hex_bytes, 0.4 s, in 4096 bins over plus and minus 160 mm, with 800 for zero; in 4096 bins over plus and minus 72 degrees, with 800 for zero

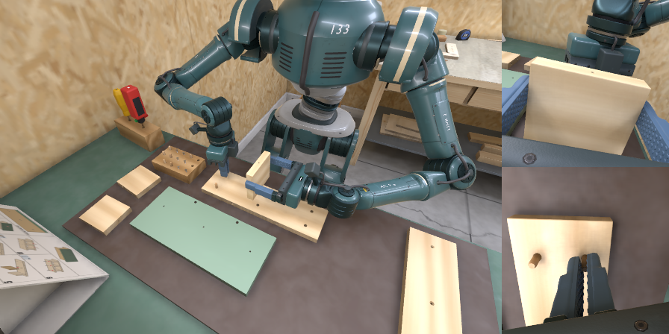R -90 525 525, 0 100 0, 24 0 97, 6. L 16 442 440, -88 1 48, 48 1 88, 100. Base. Camera 1429, -1 70 72, 100 2 0

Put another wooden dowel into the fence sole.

7FB80189B80780180BFFB80080080080080080037E800800800
